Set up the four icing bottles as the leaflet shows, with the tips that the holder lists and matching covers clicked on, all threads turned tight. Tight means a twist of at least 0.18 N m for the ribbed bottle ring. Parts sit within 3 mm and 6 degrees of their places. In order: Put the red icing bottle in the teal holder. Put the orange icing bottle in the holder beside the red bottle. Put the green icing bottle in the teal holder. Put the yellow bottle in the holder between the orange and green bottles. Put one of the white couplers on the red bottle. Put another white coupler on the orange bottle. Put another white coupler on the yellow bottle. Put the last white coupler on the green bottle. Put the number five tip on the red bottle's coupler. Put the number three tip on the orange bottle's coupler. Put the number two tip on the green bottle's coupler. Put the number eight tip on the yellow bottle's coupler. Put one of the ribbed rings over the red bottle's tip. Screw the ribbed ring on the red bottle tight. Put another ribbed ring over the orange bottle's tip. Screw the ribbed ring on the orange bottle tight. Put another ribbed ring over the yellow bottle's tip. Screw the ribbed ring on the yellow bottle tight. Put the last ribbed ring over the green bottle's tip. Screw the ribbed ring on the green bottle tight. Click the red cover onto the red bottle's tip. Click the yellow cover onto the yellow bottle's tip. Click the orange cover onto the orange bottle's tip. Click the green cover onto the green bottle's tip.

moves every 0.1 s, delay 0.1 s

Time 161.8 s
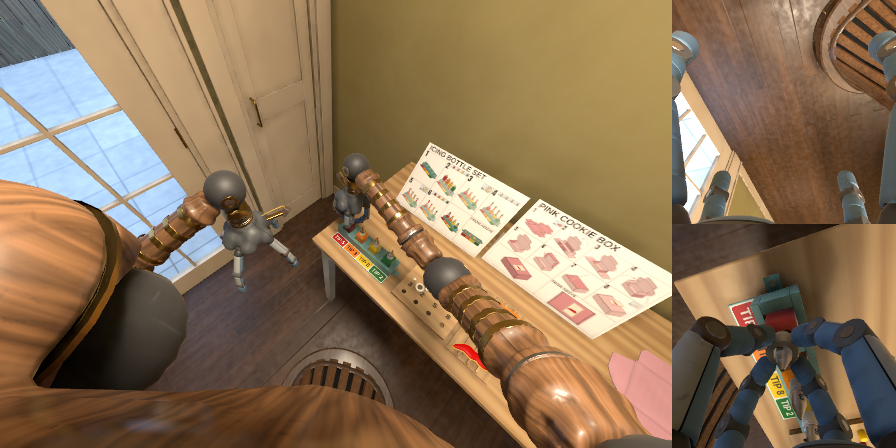C556 R517709394499600500595501469030t500474679i524499679m499524679r474500680e570646303 L445670333500600499596500472195t500610679i610500679m500390679r390500679e365638280

R500499498500479500500t500497500i504500500m500503500r497500500
R500499498500459500500i503500500
R501498499500451500500e510489510
R501498499500450500500m500501500
R501499499500450500500i501501500m500501500
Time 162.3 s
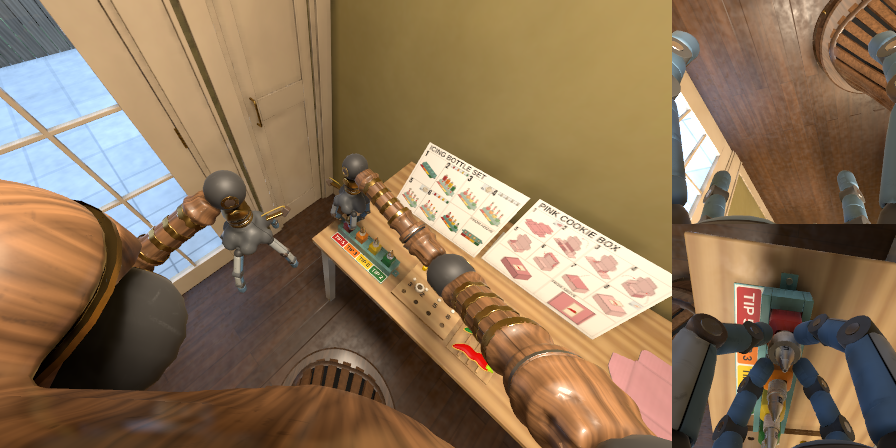C556 R517710393500600500598500520037t500471679i528499679m499528679r471500680e573644305 L445670333500600499596500472195t500610679i610500679m500390679r390500679e365638280

R501499499500450501500r500500499e509487510
R500499499500450501500
R501498499500450500500
R501499498500450500500m501501500e507487510
R501499499500450500500
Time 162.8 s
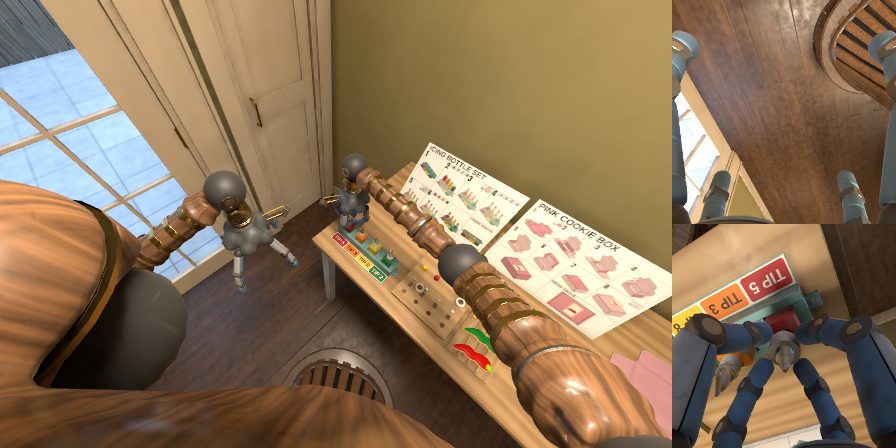C556 R517710393500600500538500593038t500471679i529500679m499529679r471500679e579639309 L445670333500600499596500472195t500610679i610500679m500390679r390500679e365638280

R501499499499450500500
R500499499499450500500
R500498499500451501500e506487509
R501498498500452501500
R501499498500453500500
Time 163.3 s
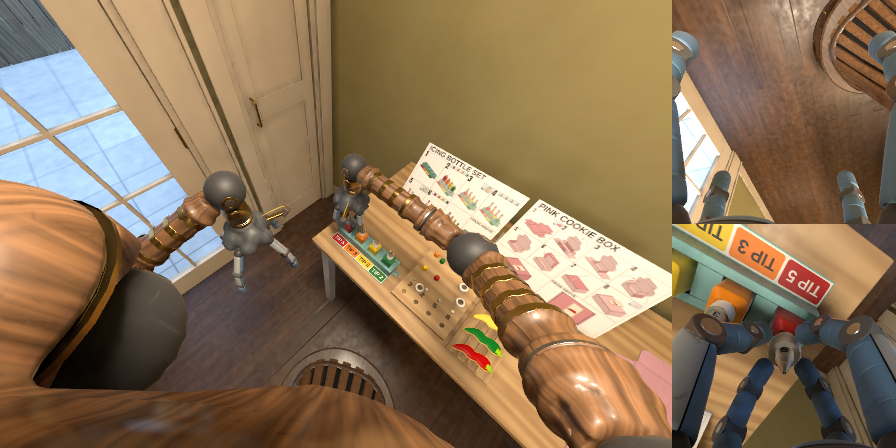C556 R517710393500600500445500583039t500471679i529500679m500529679r471500679e583632313 L445670333500600499596500472195t500610679i610500679m500390679r390500679e365638279

R500499499500452500500e503487509
R500499499500452500500
R501498499500452500500
R501499498499452500500
R501499499500452500500e502486508
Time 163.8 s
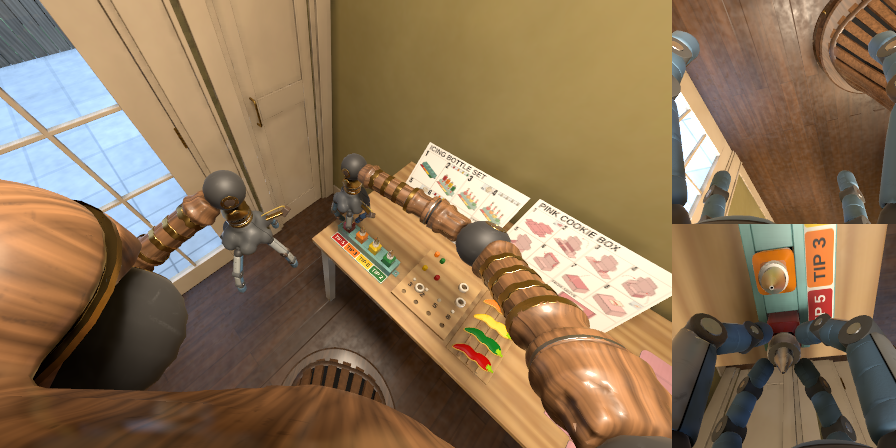C556 R517710393501600500400501505039t500471679i529500679m500529679r471500679e587626316 L445670333500600499596500472195t500610679i610500679m500390679r390500679e365638280

R501499498500452500500
R501498499500452500500
R500499498500462501500
R500499499500481501500
hold
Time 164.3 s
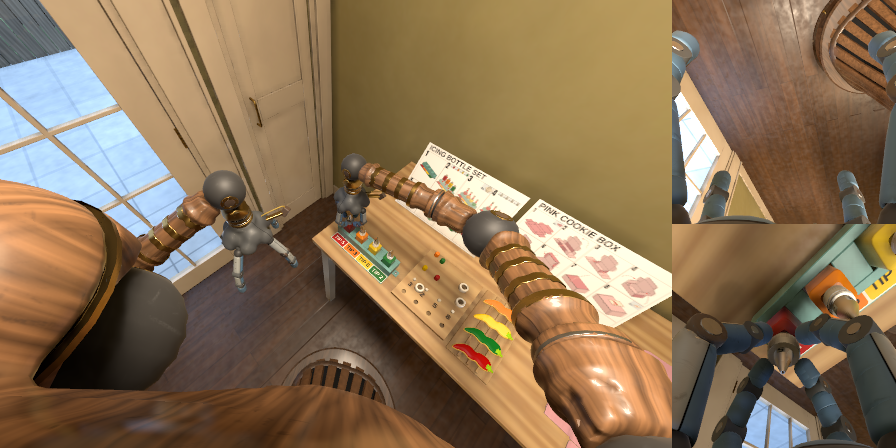C556 R517710393500600500432501426039t500471679i529500679m500529679r471500679e589621319 L445670333500600499596500472195t500610679i610500679m500390679r390500679e365638280

hold
Rt500503500i498500500m500498500r502500500
Rt500505500i496500500m500495500r504500500
Rt500505500i496500500r504500500
R501499499500501500500t500505500i495500500m500495500r505500500
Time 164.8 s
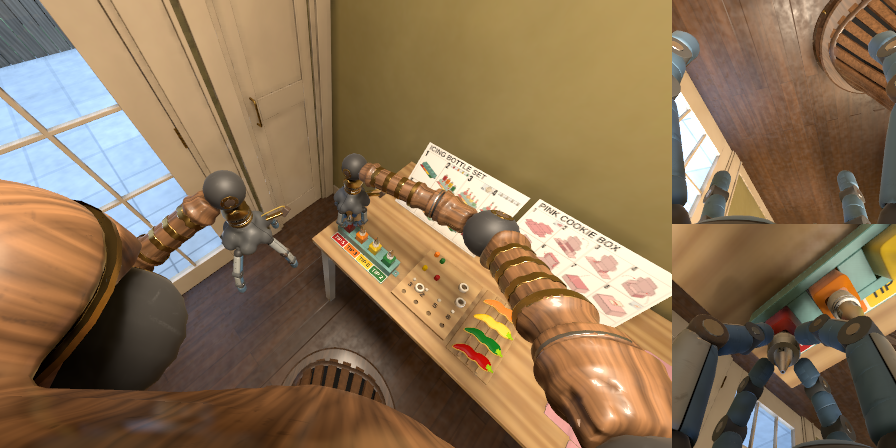C556 R516710393500600500436500424035t500473679i527500679m500528679r472500679e589620319 L445670333500600499596500472195t500610679i610500679m500390679r390500679e365638280

Rt500501500i495500500m500494500r505500500
R501499498500504500500i498500500m500499500r500501500
R501500498500521500500t500505497i495500497m500494496r505500497e496502500
R501501499500539500500t500509496i491500495m499490494r510500495
R501500499500546500500t500511494i488501493m499486492r515499492
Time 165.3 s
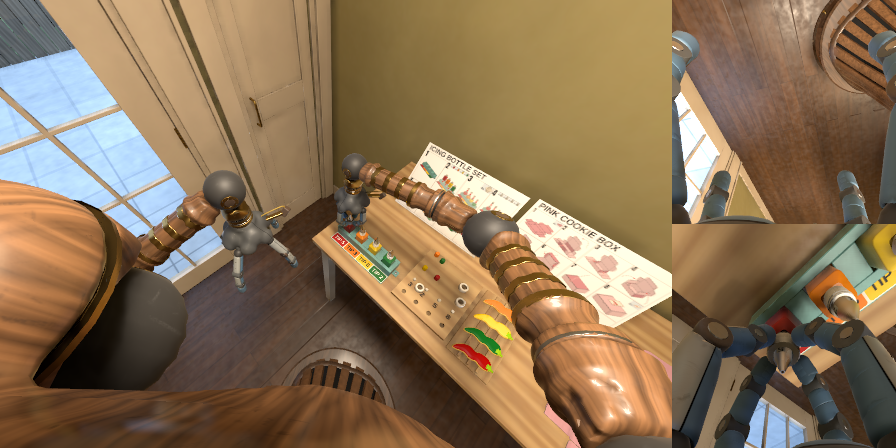C556 R517710393500600500425500434030t500475679i524500679m501525680r474501679e588621319 L445670333500600499596500472195t500610679i610500679m500390679r390500679e365638280

R501499499500548500500t500510495r514498493
R501500499500549500500e493508497
R501499499500549499500t500509496r513498494
R501499499500549499500m498486494
R501499499501549500500
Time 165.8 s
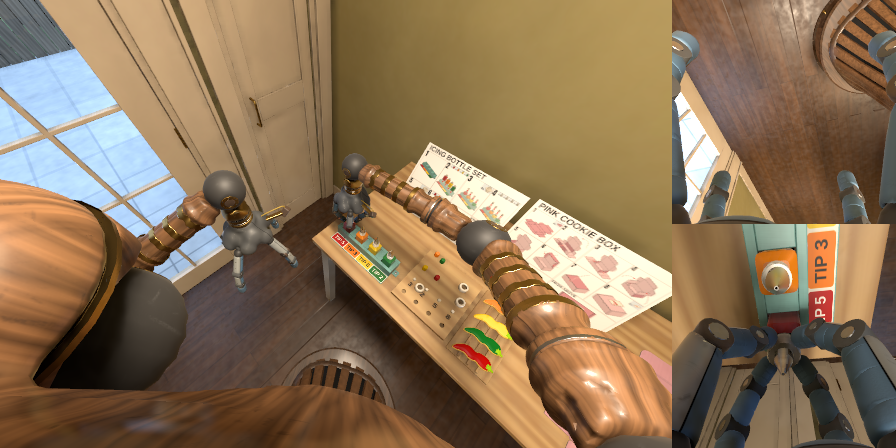C556 R517710393500600499402500521027t500477679i523500678m501524678r476501678e586627316 L445670333500600499596500472195t500610679i610500679m500390679r390500679e365638280

R501499499501548500500e493509495
R501500498500548500500
R501500498500549500500
R501500499500549500500e491509496
R501500499500549500500
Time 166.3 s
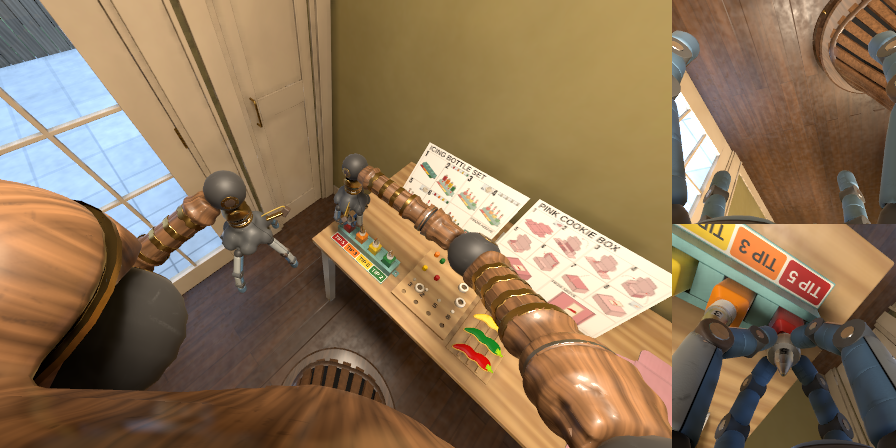C556 R517710393500600499460501592027t500477679i523500678m501524679r476500679e582634312 L445670333500600499596500472195t500610679i610500679m500390679r390500679e365638280

R501500499500549499500
R501500498500548499500
R501500498501548500500e492508495
R501500498501549500500i489502494m497487493r513497493
R501500498500549500500
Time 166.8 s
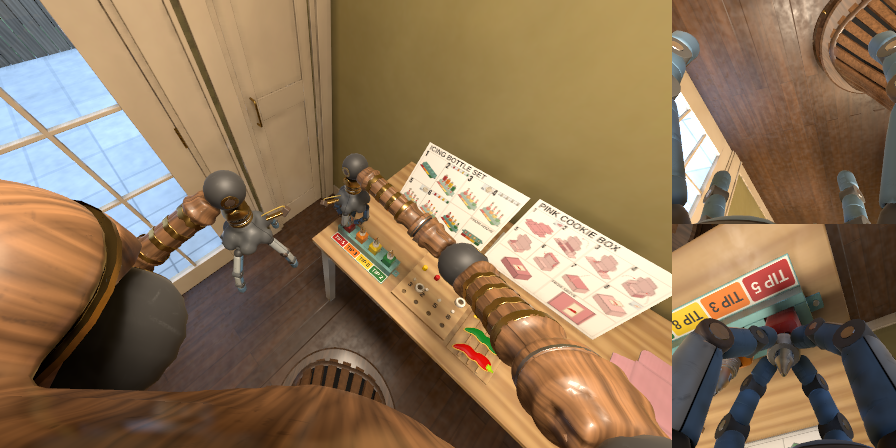C556 R517710393499600499551501586027t500477679i523500678m501524679r476500679e578639309 L445670333500600499596500472195t500610679i610500679m500390679r390500679e365638280

R500500498500549500500
R501500499501550499500e489506496
R501499498500550499500
R501499498500550500500
R500500498501544500500i490501495
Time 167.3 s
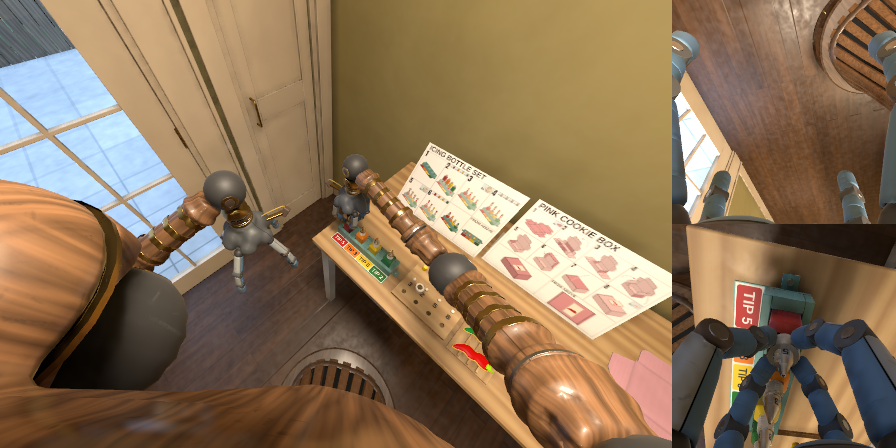C556 R517710393499600499600501507027t500477679i523500677m500524678r475500678e573644305 L445670333500600499596500472195t500610679i610500679m500390679r390500679e365638280

R500499498501525499500
R500499498
hold
hold
R501499499500500500500t500506497i494501497m499491496r509499496
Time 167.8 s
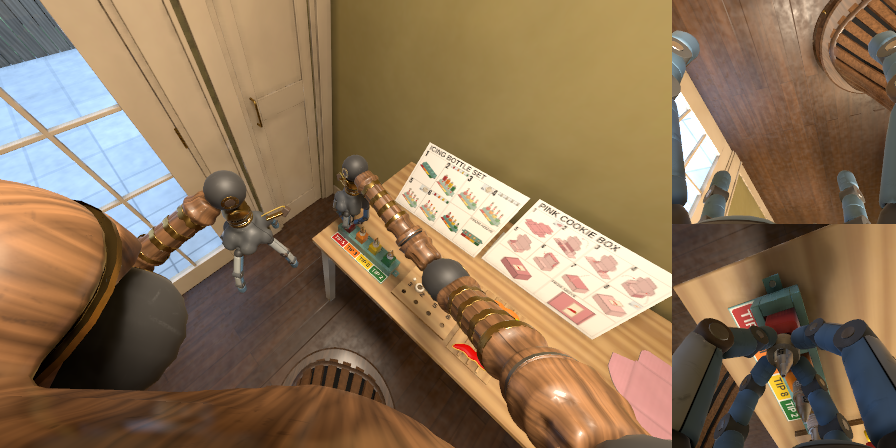C556 R517711393500600500594501466027t500477679i523500678m500524678r475499678e569647302 L445670333500600499596500472195t500610679i610500679m500390679r390500679e365638280

Rt500501499i498500499m500498499r502500499
Rt500499500i501500500m500501500r499500500
Rt500499500i501500500m500501500r499500500
R501500499500501500500t500498500i502500500m500502500r498500500
R501500499500497500500t500498500i502500500m500502500r498500500
R501499498500478500500t500497500i503500500m500503500r497500500e506493506
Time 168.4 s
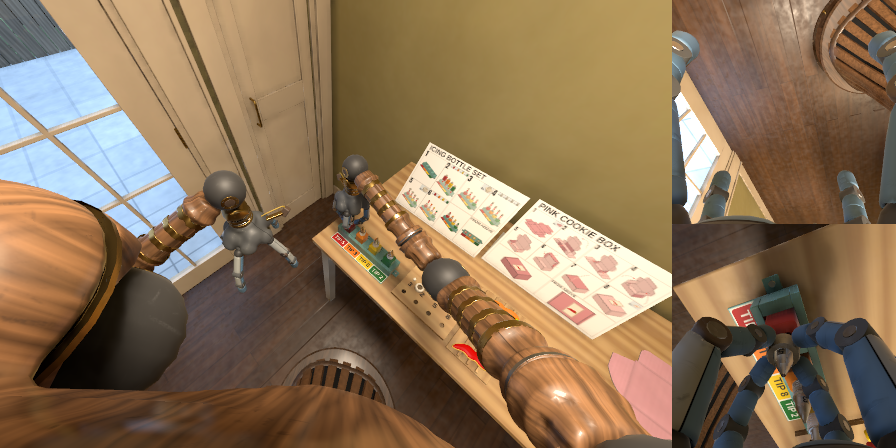C556 R517711393500600500594501465031t500475679i525500678m500526679r473500679e569647303 L445670333500600499596500472195t500610679i610500679m500390679r390500679e365638280

R501498498500459500500r499500500
R501499499500451500500i501500500
R501499499500450500500i499500500e510489510
R500498499500451501500t500499500i501500500
R501498499500451501500
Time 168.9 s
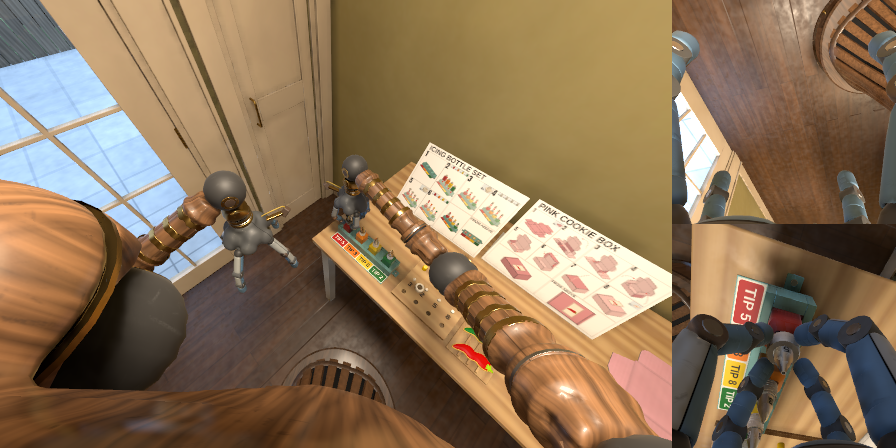C556 R517711393500600500593500536037t500472679i527500678m500529679r471500679e574643306 L445670333500600499596500472195t500610679i610500679m500390679r390500679e365638280

R500499499500451500500
R501499499500451500500i501500501r499500500e508486511
R501498499499450500500
R501499499499450500500
R501499499500451501500
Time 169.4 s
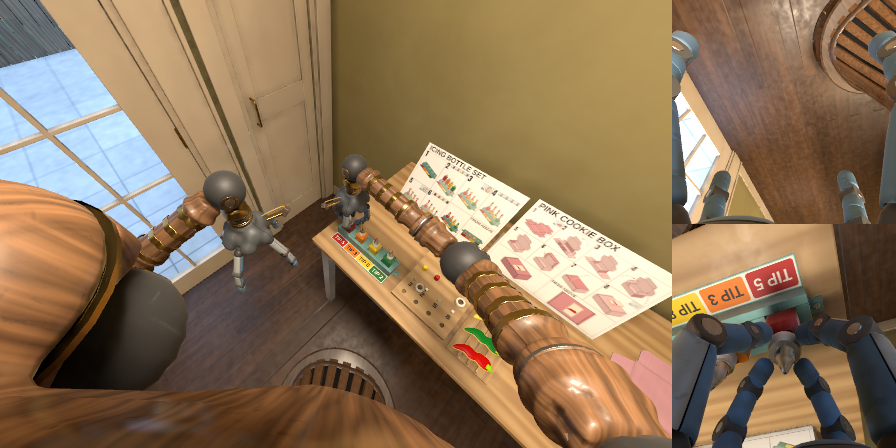C556 R517710393500600500524500597038t500471679i529500679m500529679r471500679e580637310 L445670333500600499596500472195t500610679i610500679m500390679r390500679e365638280

R501499499500451501500e507487509
R501499498500451500500
R501498499500451500500
R500498499500451500500
R501498499500451500500e504486509
